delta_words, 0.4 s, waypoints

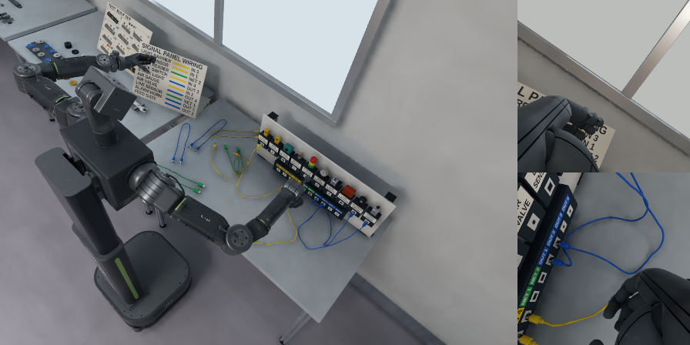R 301 1187 796, -11 61 79, 52 71 -48, 14, tips 15 21 91, 14 58 92, 5 37 63, -8 34 55, -18 32 50. L -380 1004 1340, 96 26 -12, -12 0 -99, 81, tips 13 10 103, 18 -89 104, 3 -90 105, -11 -90 102, -24 -88 86. Base. Camera 1390, 10 79 60, 99 -13 0

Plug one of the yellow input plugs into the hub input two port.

R left 97 up 3 away 97 tipnear 5 ccw 8 tipright 9 open 1t500500500i500500500m500500501r500500499l501500499 L right 0 tipaway 0t500500500 B500500500
